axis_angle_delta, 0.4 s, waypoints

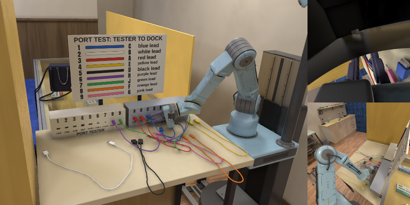R 568 -67 64, 89 -33 -31, -30 10 -95, 21. Base. Camera 1057 973 599, -39 -84 -38, -91 41 5

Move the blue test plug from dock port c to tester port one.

position: 0.2 0.0 -0.2; rotation: -0.05 -0.96 -0.29 0.3
base: 0.0 0.1 0.0
